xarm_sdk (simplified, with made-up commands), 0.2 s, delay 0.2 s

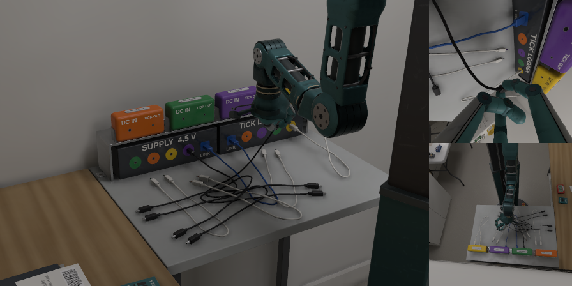R 355 -195 949, 21 -62 -76, 23 -72 65, 21, tips 0 30 106, 11 7 152, -11 6 152. Base. Camera -411 1004 1563, 57 -70 -43, -77 -63 0
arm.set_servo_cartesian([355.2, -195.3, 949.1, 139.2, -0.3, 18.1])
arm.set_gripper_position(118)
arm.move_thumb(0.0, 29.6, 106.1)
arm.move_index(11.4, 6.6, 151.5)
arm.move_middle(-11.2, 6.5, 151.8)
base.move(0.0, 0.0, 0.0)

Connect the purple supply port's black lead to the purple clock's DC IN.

arm.set_servo_cartesian([368.2, -172.2, 958.3, 139.1, 0.1, 44.0])
arm.set_gripper_position(34)
arm.move_thumb(0.0, 29.5, 106.2)
arm.move_index(-7.0, -4.1, 139.8)
arm.move_middle(7.0, -4.1, 140.6)
